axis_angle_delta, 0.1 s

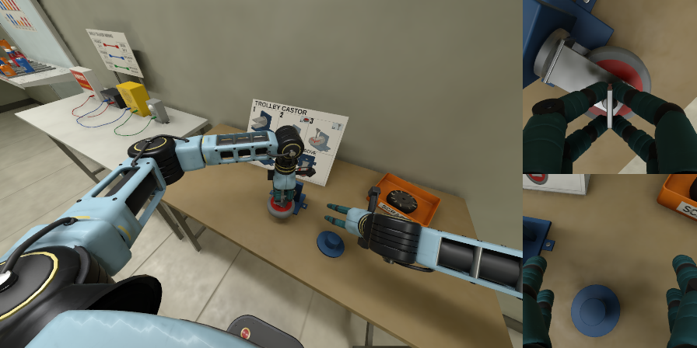R 481 -118 975, 64 6 -76, 9 -100 0, 112, tips 19 -66 131, 19 66 131, -19 66 132, -19 -66 131. L 490 104 959, 1 0 -100, -91 -42 -1, 0, tips 18 7 131, 19 -8 131, -19 -7 130, -19 8 130. Base. Camera 128 31 1435, 65 26 -71, 38 -93 0

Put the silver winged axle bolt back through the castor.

right position: 0.0 0.0 0.0; rotation: 0.98 0.19 -0.07 0.1; thumb: 0.0 0.0 0.0; index: 0.0 0.0 0.0; middle: 0.0 0.1 0.0; ring: 0.0 0.0 0.0
left position: 0.0 -0.1 -0.1; rotation: 0.67 0.36 -0.65 0.5; thumb: 0.0 0.1 0.0; index: 0.0 0.0 0.1; middle: 0.0 0.1 0.0; ring: 0.0 0.0 -0.1
base: 0.0 0.0 0.0
